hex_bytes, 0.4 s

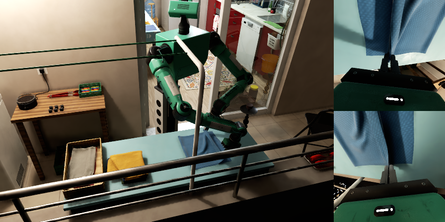R 374 1161 1146, -36 92 -15, 90 38 19, 2. L 296 1162 1424, -36 93 -8, -90 -37 -21, 8. Base. Camera 2013, 0 58 82, 100 -1 0

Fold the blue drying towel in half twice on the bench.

7F280680E800800800FAE800800800800800800EDD800800800
